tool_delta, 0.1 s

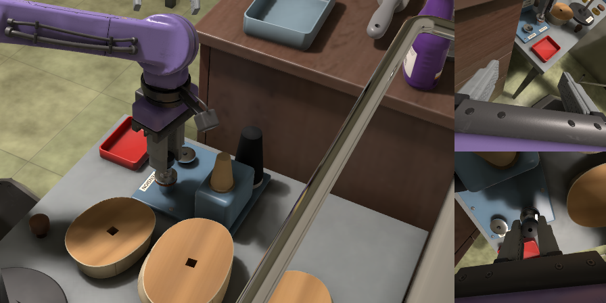R -51 755 787, 0 100 0, -59 0 -81, 25. L -69 679 1099, 8 56 -82, -97 -14 -20, 94. Camera 838, 4 68 73, 100 -6 0

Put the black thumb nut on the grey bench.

R500500497500500433475 L500500500
